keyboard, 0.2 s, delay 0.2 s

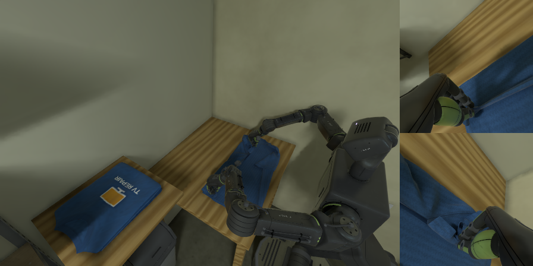R 360 882 1015, 23 97 4, -73 14 67, 0, tips 16 40 125, 22 52 126, 8 50 127, -13 47 122, -27 49 109. L 67 897 662, 5 100 -4, 83 -6 -56, 0, tips 15 -39 125, 21 -52 126, 2 -49 126, -13 -47 121, -28 -49 109. Base. Camera 1745, -1 60 80, 100 2 0

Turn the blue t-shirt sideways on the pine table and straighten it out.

R> d1 f6 s1 L> d1 f3
